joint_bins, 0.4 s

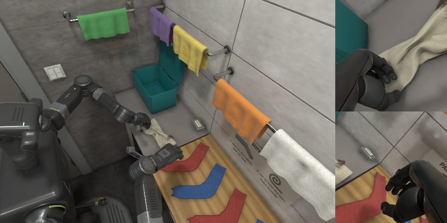R joints 103 48 -86 124 -133 65 -114, 516 -90 996, 32 13 -94, 88 33 35, 21, tips 15 29 124, 21 64 125, 4 65 125, -13 65 121, -28 67 109. L joints 96 52 -96 120 48 -83 87, 499 217 855, -1 3 -100, -96 -26 0, 19, tips 14 -30 124, 21 -63 125, 4 -64 125, -13 -65 122, -28 -66 109. Torso joints 215. Base. Camera 310 -476 1755, 30 61 -73, 90 -44 0

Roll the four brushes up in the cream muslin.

128 128 128 128 128 128 128 58 128 128 128 128 128 128 128 128 128 128 128 128 128 128 128 127 128 128 128 127 128 129 51 128 128 128 128 128 128 128 128 128 128 128 128 128 128 128 128 128 128 128
